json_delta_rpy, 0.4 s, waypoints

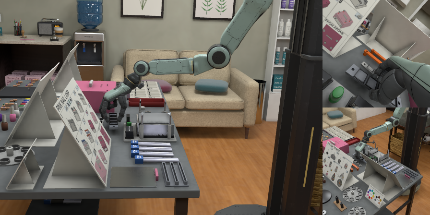R 726 -76 44, 2 0 -100, 100 5 2, 33, tips 19 31 148, 31 83 150, 8 82 150, -13 51 68. Base. Camera 677 1608 577, -10 -96 -27, -100 9 4

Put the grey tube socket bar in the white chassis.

{"arm": {"position": {"x": -16.3, "y": 12.5, "z": 62.2}, "rotation": {"roll": 0.0, "pitch": -0.1, "yaw": -0.5}, "grip": 0.15, "thumb": {"thumb_x": 0.9, "thumb_y": 13.0, "thumb_z": -2.9}, "index": {"index_x": -0.6, "index_y": -5.8, "index_z": -1.1}, "middle": {"middle_x": -0.3, "middle_y": -6.7, "middle_z": -2.1}, "ring": {"ring_x": 0.0, "ring_y": 0.0, "ring_z": -0.1}}}
